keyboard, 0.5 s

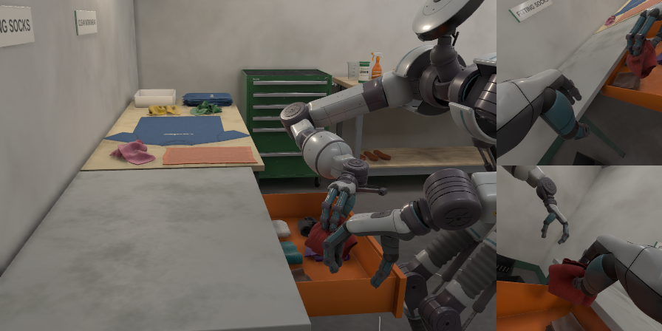R 230 532 1146, -36 70 -62, -35 -71 -61, 10, tips 23 44 152, 30 75 154, 6 74 154. L 227 492 852, -18 98 10, 87 20 -45, 64, tips 21 -16 153, 30 -100 155, 6 -100 155. Base. Camera 1394, 0 30 95, 100 -1 0

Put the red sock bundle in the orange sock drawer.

R> d30 f9 w3 i1 q15 x10
